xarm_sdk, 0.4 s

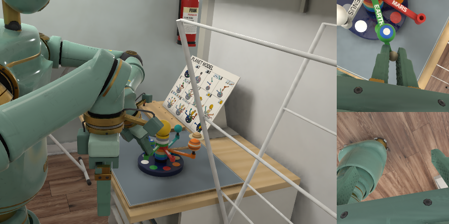R 338 -367 245, 0 0 -100, 0 -100 0, 110. L 452 8 128, 42 26 -87, 51 -86 0, 12. Base. Camera 353 -890 601, 16 92 -36, 99 -15 7
right.set_servo_cartesian([337.8, -366.9, 244.8, -179.9, -0.1, 0.0])
right.set_gripper_position(850)
left.set_servo_cartesian([452.0, 8.5, 127.8, -179.7, -29.5, 30.8])
left.set_gripper_position(92)
base.move(0.0, 0.0, 0.0)

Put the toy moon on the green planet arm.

right.set_servo_cartesian([337.8, -366.9, 244.8, -180.0, -0.1, 0.0])
left.set_servo_cartesian([452.0, 8.3, 118.8, -179.7, -29.5, 30.7])
left.set_gripper_position(0)
base.move(0.1, -0.1, 0.0)
